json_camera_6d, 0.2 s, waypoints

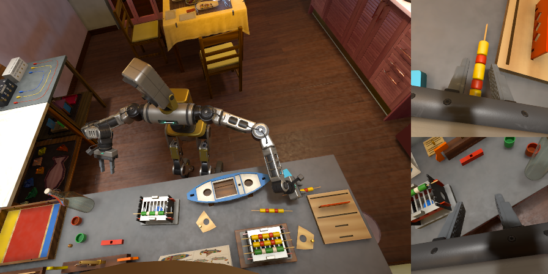R -520 178 1094, -5 95 29, -96 -13 25, 50. L 528 284 1129, 79 20 58, 18 83 -53, 33. Base. Camera 1226, -15 -51 -85
{"right": {"position": [-0.520, 0.178, 1.094], "rotation": [-0.273, 0.268, -0.924, -0.961, -0.127, 0.247], "gripper": 0.050}, "left": {"position": [0.528, 0.284, 1.129], "rotation": [0.581, -0.527, -0.620, 0.183, 0.827, -0.532], "gripper": 0.033}, "base": [0.000, 0.000, 0.000]}

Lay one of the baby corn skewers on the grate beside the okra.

{"right": {"position": [-0.520, 0.178, 1.094], "rotation": [-0.272, 0.269, -0.924, -0.961, -0.127, 0.246], "gripper": 0.050}, "left": {"position": [0.535, 0.295, 1.142], "rotation": [0.581, -0.526, -0.621, 0.181, 0.828, -0.531], "gripper": 0.033}, "base": [0.000, 0.000, 0.000]}
